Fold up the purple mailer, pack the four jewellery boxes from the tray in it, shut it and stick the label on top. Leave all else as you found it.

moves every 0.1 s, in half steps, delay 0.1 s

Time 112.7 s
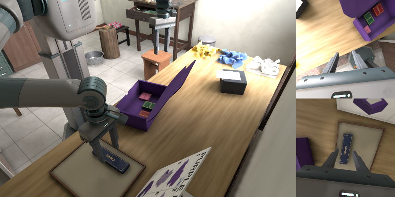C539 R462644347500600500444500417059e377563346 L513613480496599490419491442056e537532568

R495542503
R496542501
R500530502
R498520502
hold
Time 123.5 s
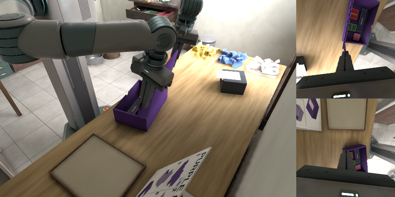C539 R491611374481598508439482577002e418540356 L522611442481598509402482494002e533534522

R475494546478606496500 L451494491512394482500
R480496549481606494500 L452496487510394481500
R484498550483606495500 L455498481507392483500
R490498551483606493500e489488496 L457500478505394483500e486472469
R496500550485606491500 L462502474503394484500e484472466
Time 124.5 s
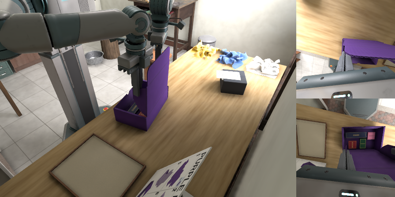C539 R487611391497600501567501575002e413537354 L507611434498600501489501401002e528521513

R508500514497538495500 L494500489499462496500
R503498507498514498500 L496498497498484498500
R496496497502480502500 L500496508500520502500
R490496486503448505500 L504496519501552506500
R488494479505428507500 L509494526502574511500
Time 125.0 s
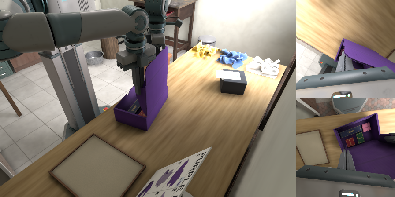C539 R488611392499600501576500565002e413537354 L506611433499600500504500400002e528521513

R486494475505418507500 L512494531500582510500e514518525
R484498479502426500500 L507498530498576502500e512510525
R481496484498438491540 L501496529495562493540
R483476491496458489540 L496476520494542491540
R488448498497478493540 L495448513497522493531
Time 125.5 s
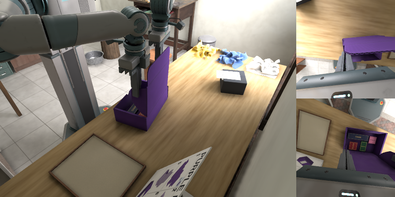C539 R485611388497600501537500593026e409537352 L508611438498600501456500410035e530522518

R496412499 L498414508
R498390502 L499392504
R500388502e501442506 L499388504e486442508
R497402504 L497402504e486448508
R497434504 L497434504
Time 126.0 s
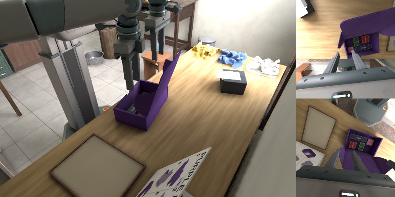C539 R485594387500600500531500595050e407528352 L508593439500600500450500413051e529512521

R497464504500500500500
hold
hold
R500498502 L500496502
hold
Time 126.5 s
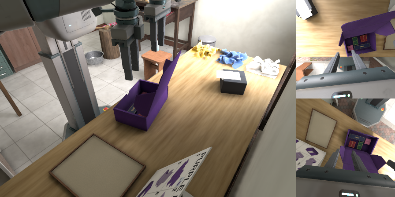C539 R484588387500600501531500595050e407526352 L508588439500600500450500413051e528509521

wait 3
L499498504
hold
hold
R495496495500504500500 L502488490498516500500
R491496484502510498504 L509480475498534500500
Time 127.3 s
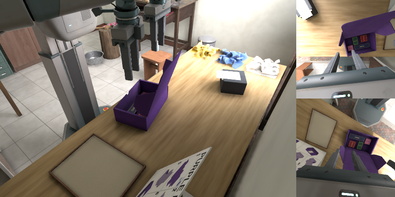C539 R484587387500600500531500595050e407526352 L508587439500600500449500414051e528509521

R485496471504518499500 L515468456500556502500
R483496462506524499507 L519462443500572502500
R480496455506526499500 L521456435499582504500e481512441
R480496453506528499507 L523456431497588504500e478512437
R478494455506528499500 L523462431497588504500e474514432
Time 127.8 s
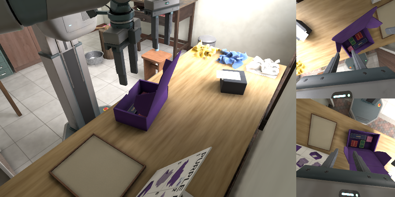C539 R481587379501600504545496589068e400527350 L512580427498600500415498447051e525511512

R478494455506528499507 L525472434498590502500e471518427
R480494455506528499500 L525482434498590502500
R480496453506528499507 L525492434498590502500
R480496453506528499500 L525502434498588502500
R480494453506528499507 L522510437498584502500
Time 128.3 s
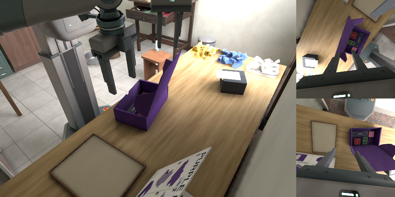C539 R477587370502600509561492578082e392528348 L517576413495600501400495505051e519515498

R480494455506528499500 L518534447498572502500
R480494455506526499507 L511556461498556502500e474542446
R483494462504524499500 L506576477498536500500
R486494469504520499504 L500582492
R491496482 L489560504
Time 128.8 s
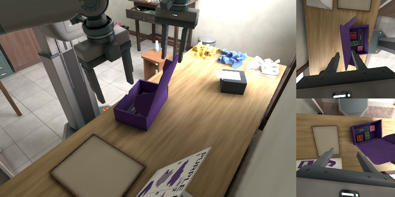C539 R474586361505599512574488566100e386529346 L519587405495600503409494541051e515523489

L481534513498502500460
R496498497 L483510513498502500460
L488500510498500500460
L493498505500500500488
hold
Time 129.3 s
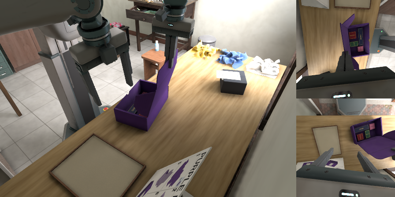C539 R473586359506599513576487564100e385530346 L517592407495600502409494542002e517525491

hold
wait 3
R499496504
hold
hold
R502496502 L529514489497500493500
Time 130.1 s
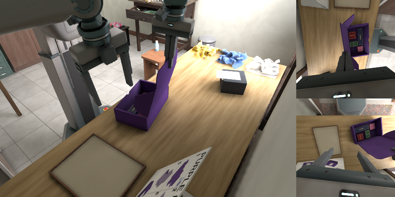C539 R473586359506599513576487564100e385530346 L517591406494600502410494542002e516526490

L556528476494500487500
L573544469493498482500
R500498502 L575556468492498480500
L564562472490498478500
L553566478490500478500e496528491
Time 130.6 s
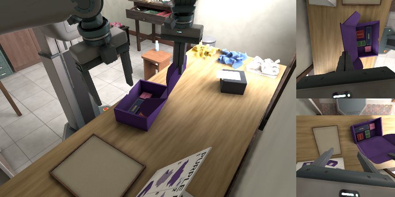C539 R474586359506599513576487564100e385529346 L529599401504600498409504542002e515530487

L542566484487500473500e506524501
L534566490486500469500
L526564493483500462500
L517562497482500458500
L510558500480500455500
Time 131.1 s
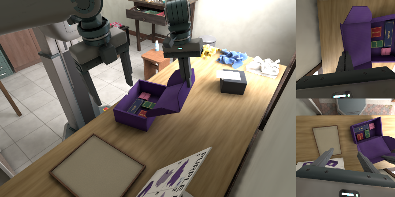C539 R473586359506599513576487564100e385530346 L536611397526596488413528540002e518533490

L504556501480500455500
L500554502480502455500
L497552504480502455500e496518491
L495548505480502453500
L493542507482500456500
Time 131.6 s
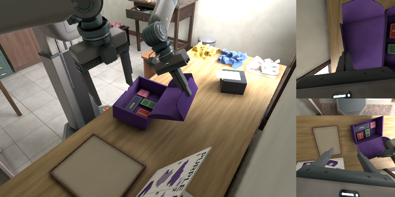C539 R473586359506599513576487564100e385529346 L537621397554581475427559533002e519535492

L493530505488500469500
L493512505
L493482505500502498500
L490454508505502507500
L484426511506500511500
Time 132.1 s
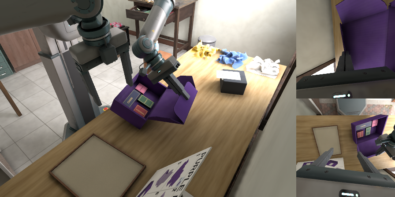C539 R473586359506599513576487564100e385529346 L535621398562574472433568531002e518536490

L475412516506500511500e503438515
L461404521e501430516
L450404525e496430511
L437410533498500498500e492434509
L428418537498500491500
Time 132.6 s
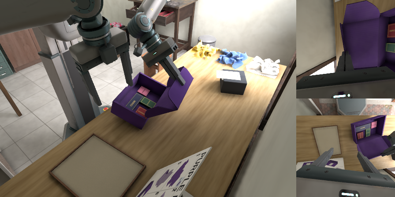C539 R473586359506599513576487564100e385529346 L528605401558576472431564532002e518523494

L417432541493500484500
L410444544490500478500
L412458542490498478500
L423472538492500480538
L448482527e476486475
